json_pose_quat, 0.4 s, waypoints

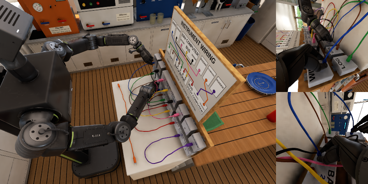R 622 127 865, 68 -3 -73, 4 100 0, 2, tips 11 28 105, 14 48 106, 5 37 53, -8 36 47, -18 35 43. L 621 294 980, 67 -1 -74, 2 100 0, 1, tips 14 -30 104, 14 -50 107, 5 -38 53, -8 -36 47, -19 -35 43. Base. Camera 353 -406 1661, 13 56 -82, 97 -24 -1
{"right": {"position": [0.622, 0.127, 0.865], "rotation": [0.366, 0.020, 0.930, -0.008], "gripper": 0.002, "thumb": [0.011, 0.028, 0.105], "index": [0.014, 0.048, 0.106], "middle": [0.005, 0.037, 0.053], "ring": [-0.008, 0.036, 0.047], "little": [-0.018, 0.035, 0.043]}, "left": {"position": [0.621, 0.294, 0.980], "rotation": [0.360, 0.010, 0.933, -0.003], "gripper": 0.001, "thumb": [0.014, -0.030, 0.104], "index": [0.014, -0.050, 0.107], "middle": [0.005, -0.038, 0.053], "ring": [-0.008, -0.036, 0.047], "little": [-0.019, -0.035, 0.043]}, "base": [0.000, 0.000, 0.000]}

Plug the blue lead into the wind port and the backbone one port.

{"right": {"position": [0.636, 0.125, 0.864], "rotation": [0.364, 0.024, 0.931, -0.010], "gripper": 0.000, "thumb": [0.015, 0.054, 0.094], "index": [0.018, 0.022, 0.093], "middle": [0.005, 0.037, 0.052], "little": [-0.018, 0.034, 0.044]}, "left": {"position": [0.635, 0.296, 0.979], "rotation": [0.366, 0.004, 0.931, -0.003], "gripper": 0.000, "thumb": [0.015, -0.055, 0.093], "index": [0.018, -0.022, 0.094], "ring": [-0.009, -0.036, 0.046], "little": [-0.019, -0.035, 0.042]}, "base": [0.000, -0.001, -0.001]}
